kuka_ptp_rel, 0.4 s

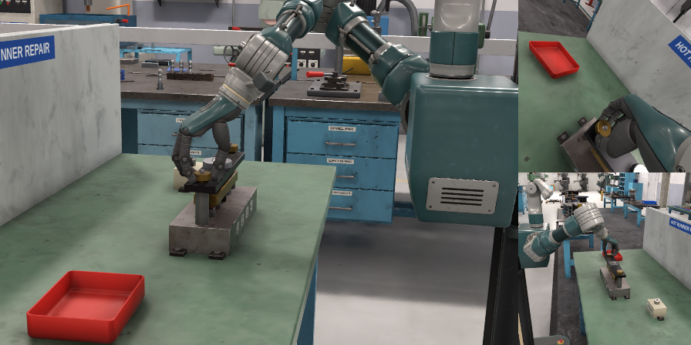R joints 129 34 -116 125 79 -55 75, 458 9 140, -1 0 -100, 93 38 -1, 22, tips 14 30 124, 22 68 125, 3 67 125, -12 62 122, -28 65 109. Torso joints 574. Base. Camera 170 1202 450, 15 -96 -24, -99 -16 2

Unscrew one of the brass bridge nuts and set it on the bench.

PTP_REL {A1 -9.66, A2 7.00, A3 7.55, A4 -6.91, A5 21.53, A6 6.75, A7 -54.70}
GRIP(7.6)
SET_thumb({thumb_x -0.2, thumb_y -1.8, thumb_z 1.7})
SET_torso({t1 -0.9})
